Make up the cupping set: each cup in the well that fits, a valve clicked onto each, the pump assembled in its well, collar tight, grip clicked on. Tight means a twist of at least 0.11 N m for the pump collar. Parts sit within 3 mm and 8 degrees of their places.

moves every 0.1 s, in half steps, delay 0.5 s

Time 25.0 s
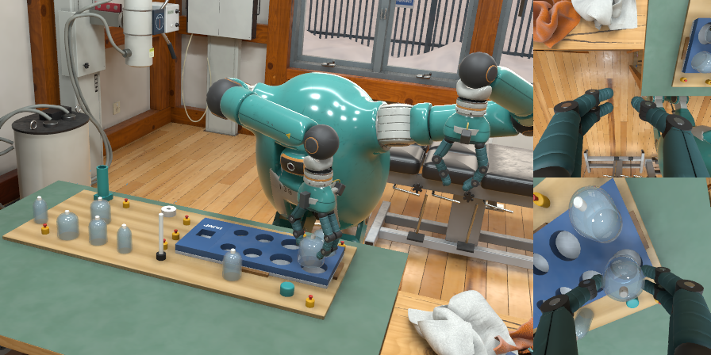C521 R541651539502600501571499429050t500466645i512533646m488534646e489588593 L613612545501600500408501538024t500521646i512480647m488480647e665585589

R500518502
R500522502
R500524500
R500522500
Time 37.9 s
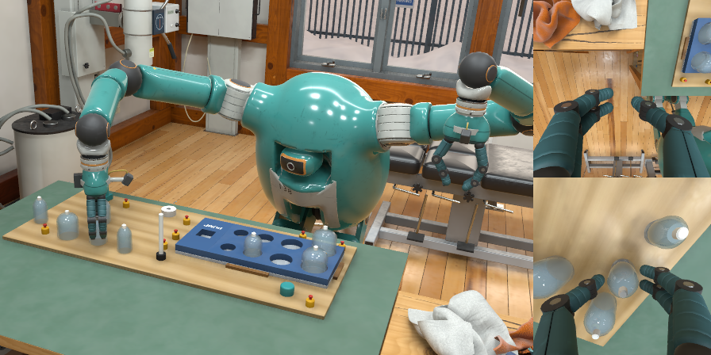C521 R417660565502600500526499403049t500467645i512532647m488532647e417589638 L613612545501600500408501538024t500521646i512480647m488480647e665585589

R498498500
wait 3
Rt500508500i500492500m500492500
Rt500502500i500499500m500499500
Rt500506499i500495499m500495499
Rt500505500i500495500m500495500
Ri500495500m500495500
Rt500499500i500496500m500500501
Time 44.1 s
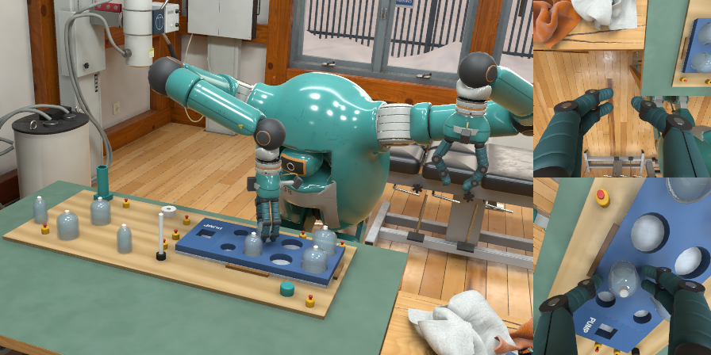C521 R514658570502600501525501403056t500463645i512536646m488536646e451579606 L613612545501600500408501538024t500521646i512480647m488480647e665585589

R429448513e445474551
R411460516e437480561
R404476520e433494563
R400486520e436502565
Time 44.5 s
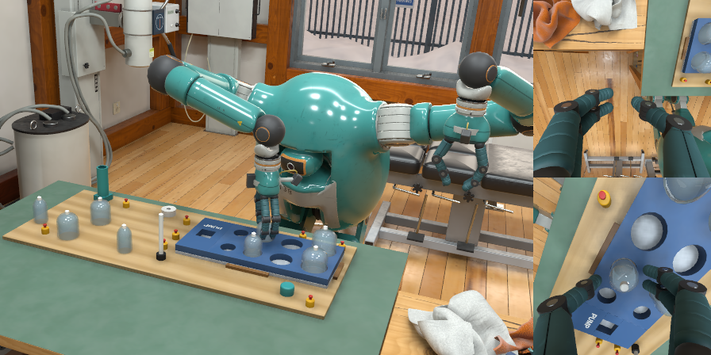C521 R512653571502600501525500403057t500463645i512536646m488537646e449577608 L613612545501600500408501538024t500521646i512480647m488480647e665585589

R398492520
R400498520
R400502520500500502500
R400504520
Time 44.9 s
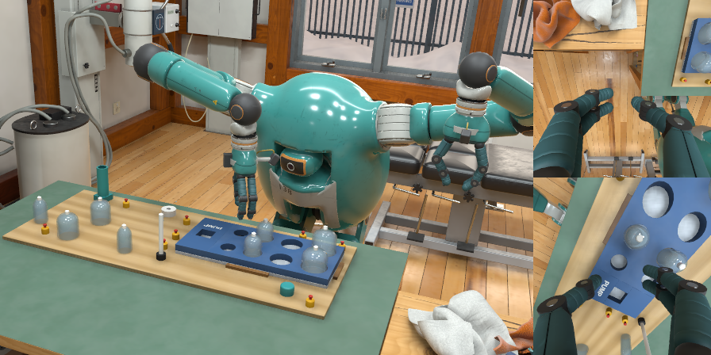C521 R495644574503600500526500403057t500463645i512536646m488537646e436573620 L613612545501600500408501538024t500521646i512480647m488480647e665585589

R400506520e464512565
R398508520e468510566
R400506520e473512561
R400508520500500502500
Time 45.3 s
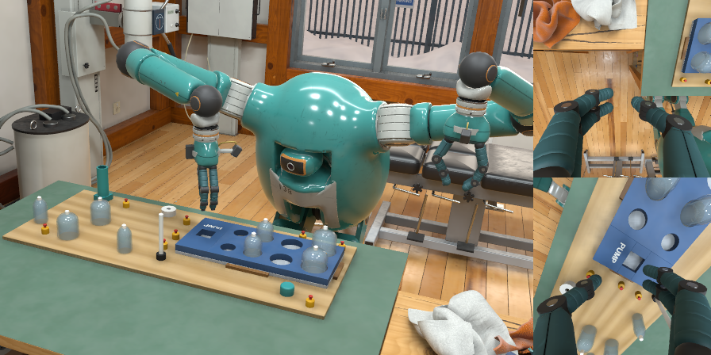C521 R473644579502600500526500403057t500463645i512536646m488537646e423576635 L613612545501600500408501538024t500521646i512480647m488480647e665585589

R400508520
R400508520
R400508520
R402508520
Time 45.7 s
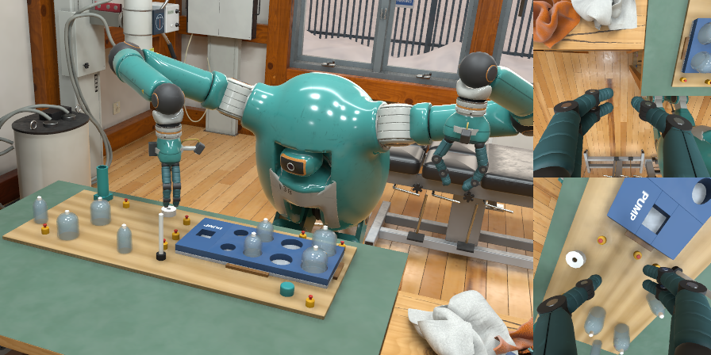C521 R451645583502600500526499403057t500463645i512536646m488537646e416579650 L613612545501600500408501538024t500521646i512480647m488480647e665585589

R408506519
R428504516
R453504512e500498510
R477502506
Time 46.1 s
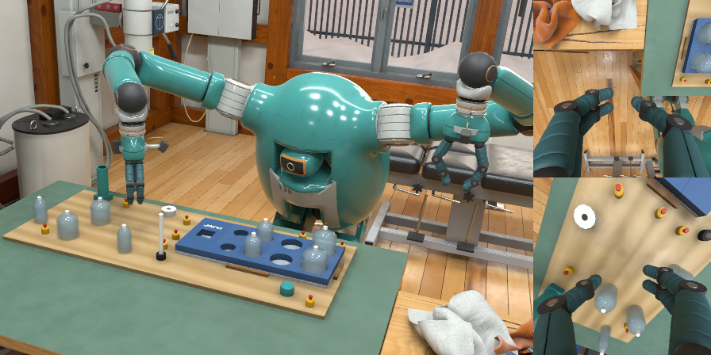C521 R429647588502600500526499403057t500463645i512536646m488537646e412583661 L613612545501600500408501538024t500521646i512480647m488480647e665585589

hold
hold
hold
R500514498500500502500
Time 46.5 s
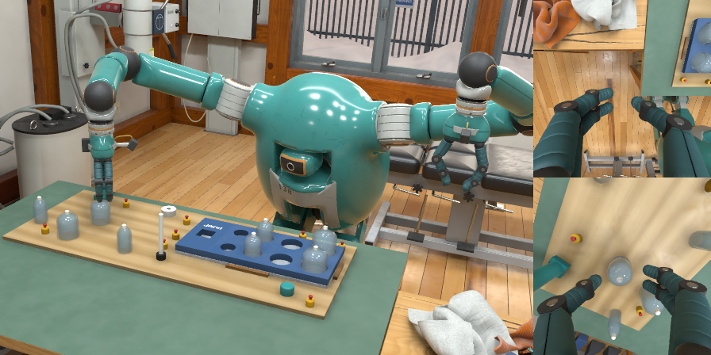C521 R413648591502600500526499403057t500463645i512536646m488537646e411584666 L613612545501600500408501538024t500521646i512480647m488480647e665585589

R500530498
R500542500
R500548500
R500540500
R500526500
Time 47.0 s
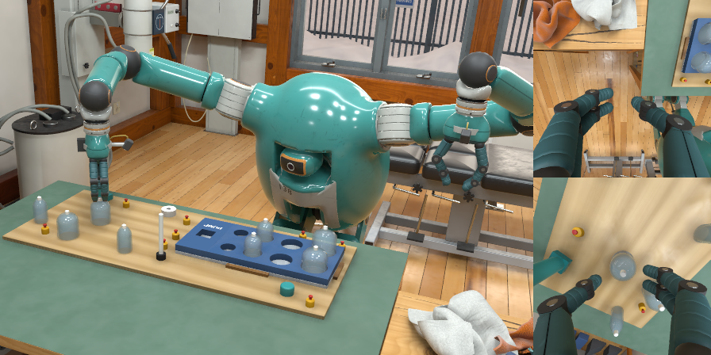C521 R412648591501600499526499403057t500463645i512536646m488537646e411584666 L613612545501600500408501538024t500521646i512480647m488480647e665585589

R500512500
R500504500
hold
hold
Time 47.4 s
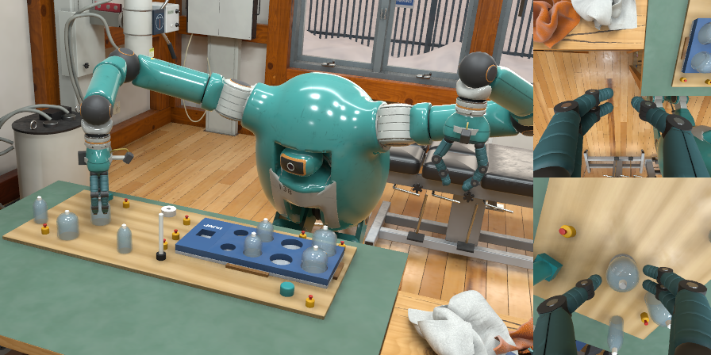C521 R412658591501600500526500403057t500463645i512536646m488537646e411587665 L613612545501600500408501538024t500521646i512480647m488480647e665585589

Rt500508500i500492500m500492500
Rt500502500i500499500m500499500
Rt500506500i500496500m500496500
Rt500505500i500495500m500495500
Rt500505500i500495500m500495500
Rt500505500i500495500m500495500
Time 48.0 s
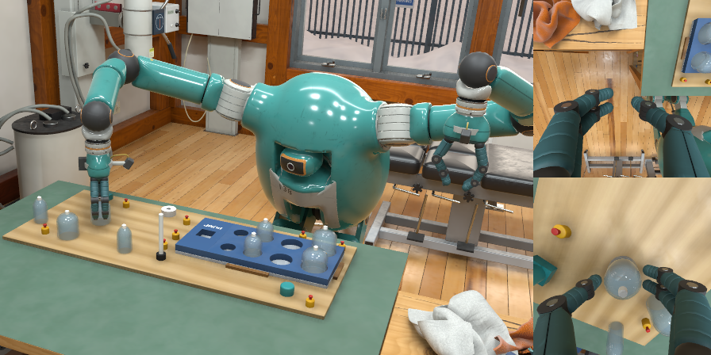C521 R412660591501600500526500403057t500463645i512536646m488536646e411587664 L613612545501600500408501538024t500521646i512480647m488480647e665585589

Rt500503500i500499500m500499500
Rt500508498i500495499m500495499
Rt500513496i500491498m500491498
Rt500513496i500490498m500490498
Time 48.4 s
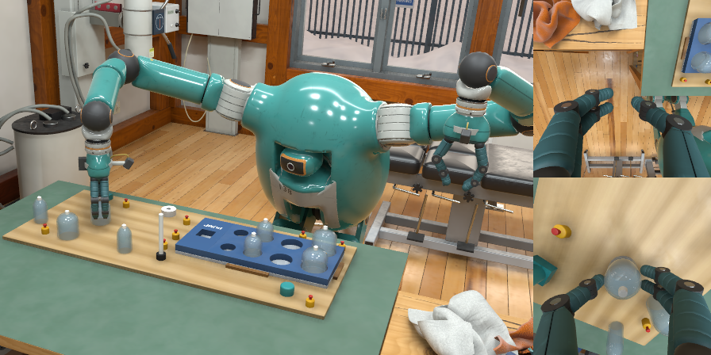C521 R412660591501600500526500403047t500468645i512532646m488532646e411587664 L613612545501600500408501538024t500521646i512480647m488480647e665585589

R512496498t500513497i500489498m500489498
R531486493
R557476487
R580474481
R594476479e510482464
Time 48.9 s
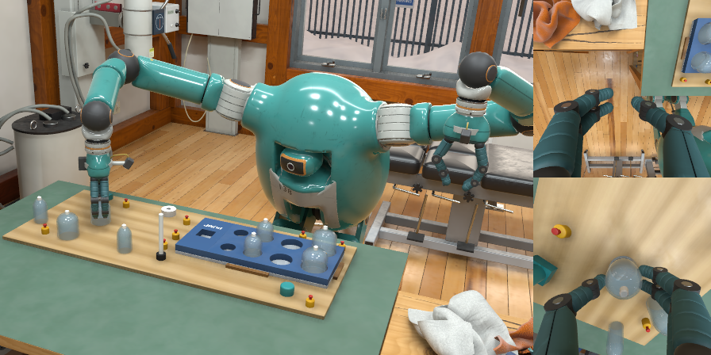C521 R412660591501600500526500403042t500471645i512530646m488530646e411587664 L613612545501600500408501538024t500521646i512480647m488480647e665585589

R599478476e513478457
R599478476e515482453
R600480478e518484448
R600480478500500498500e522482446
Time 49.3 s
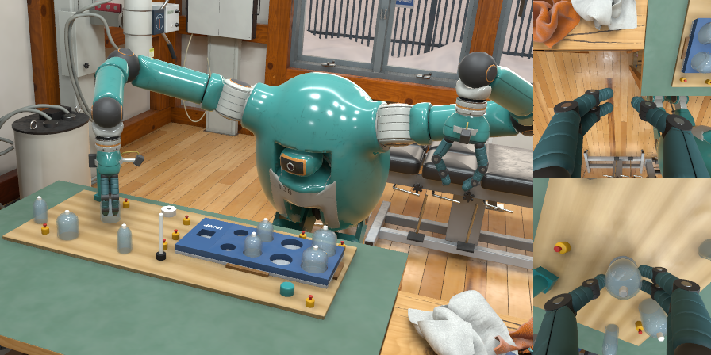C521 R423656589501600500526500403042t500471645i512529646m488530646e411586661 L613612545501600500408501538024t500521646i512480647m488480647e665585589

R600478478e525482443
R600478478e531480440
R598480478e537480437
R598480478e542480436
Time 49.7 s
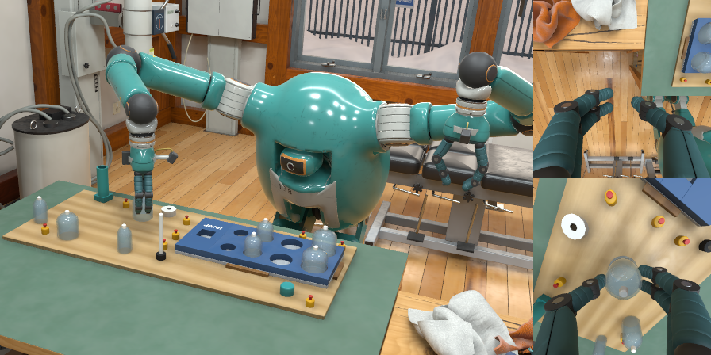C521 R445651584500600500526500403042t500471645i512529646m488530646e415582651 L613612545501600500408501538024t500521646i512480647m488480647e665585589

R598478478e547480438
R600478478498500498500e551482439
R599478476e557480440
R598480478e563482441
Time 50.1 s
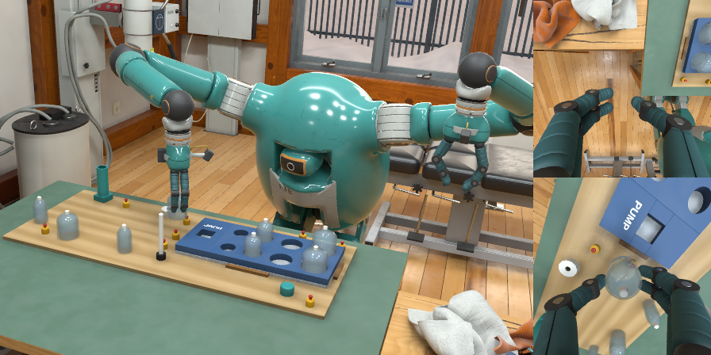C521 R466647579501600500526500403042t500471645i512529646m488530646e421577637 L613612545501600500408501538024t500521646i512480647m488480647e665585589

R598480478e568482444
R600482478
R600482478
R600492478
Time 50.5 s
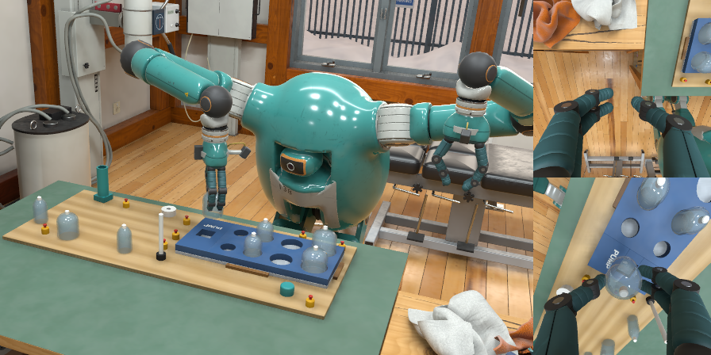C521 R485642575501600500526499403042t500471645i512529646m488530646e430574627 L613612545501600500408501538024t500521646i512480647m488480647e665585589

R598504478e582498456
R586526482e573506462
R565550486e555520467
R539562492
